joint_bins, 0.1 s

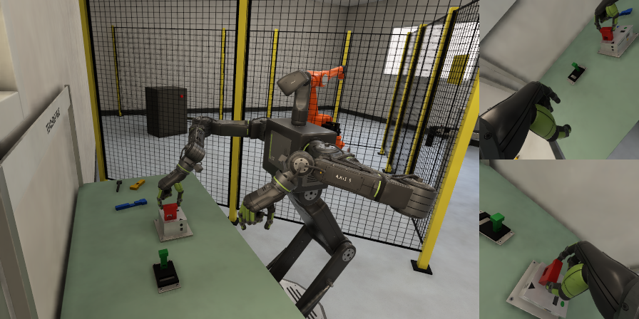R joints 90 25 -97 99 53 -72 79, 541 -31 132, 1 3 -100, 100 7 1, 30, tips 20 17 124, 19 78 126, 6 45 63, -10 43 56, -22 42 51. L joints 86 97 -70 131 88 -67 21, 360 346 234, -1 0 -100, -96 27 0, 33, tips 15 -13 124, 15 -80 125, 6 -44 74, -10 -40 66, -22 -39 59. Torso joints 423. Base. Camera 690 973 680, -37 -87 -33, -92 38 5

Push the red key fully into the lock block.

129 128 129 128 129 127 127 43 127 113 132 128 144 134 128 128 128 128 128 128 128 128 128 128 128 128 128 128 128 128 88 128 128 128 128 128 128 128 128 128 128 128 128 128 128 128 128 128 128 128
